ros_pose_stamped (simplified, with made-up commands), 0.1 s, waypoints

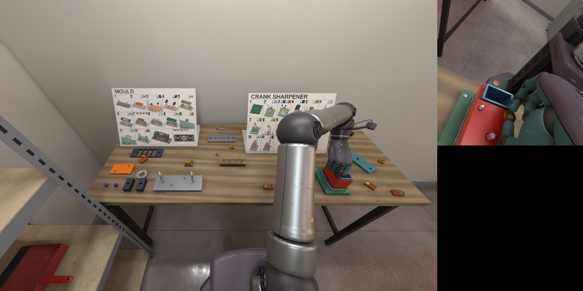R 425 -327 870, -4 -9 -100, -99 17 2, 6, tips 17 32 107, 18 60 108, 7 45 63, -10 41 57, -22 41 52. Base. Head 0 45. Camera 24 153 1417, 71 0 -71, 0 -100 0
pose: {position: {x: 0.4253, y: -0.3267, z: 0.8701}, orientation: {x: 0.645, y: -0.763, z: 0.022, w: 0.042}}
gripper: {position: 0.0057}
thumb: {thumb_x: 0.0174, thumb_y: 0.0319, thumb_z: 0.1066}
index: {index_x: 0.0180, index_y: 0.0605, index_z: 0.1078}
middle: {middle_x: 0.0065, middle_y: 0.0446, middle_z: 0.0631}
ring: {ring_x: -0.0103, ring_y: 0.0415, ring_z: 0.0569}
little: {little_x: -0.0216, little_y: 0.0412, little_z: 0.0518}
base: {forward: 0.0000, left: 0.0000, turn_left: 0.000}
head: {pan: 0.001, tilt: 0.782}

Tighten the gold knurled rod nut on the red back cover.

pose: {position: {x: 0.4258, y: -0.3279, z: 0.8695}, orientation: {x: 0.646, y: -0.762, z: 0.023, w: 0.040}}
gripper: {position: 0.0000}
thumb: {thumb_x: 0.0179, thumb_y: 0.0379, thumb_z: 0.1032}
index: {index_x: 0.0193, index_y: 0.0534, index_z: 0.1043}
middle: {middle_x: 0.0066, middle_y: 0.0446, middle_z: 0.0629}
ring: {ring_x: -0.0096, ring_y: 0.0409, ring_z: 0.0570}
little: {little_x: -0.0214, little_y: 0.0416, little_z: 0.0513}
base: {forward: 0.0001, left: -0.0006, turn_left: 0.000}
